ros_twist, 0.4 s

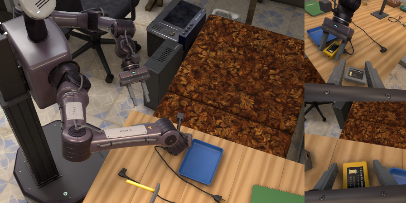R 347 -492 22, 39 51 -77, 79 -61 0, 71. L 276 -356 144, -18 -84 -52, -98 18 4, 39. Camera -206 -1194 1386, 33 52 -79, 84 -54 0

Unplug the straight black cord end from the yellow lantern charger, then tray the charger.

right_twist: {linear: {x: -0.001, y: -0.001, z: 0.000}, angular: {x: 0.00, y: 0.00, z: 0.00}}
right_gripper: {position: 0.031}
left_twist: {linear: {x: 0.000, y: 0.000, z: 0.000}, angular: {x: 0.00, y: 0.00, z: 0.00}}
left_gripper: {position: 0.039}
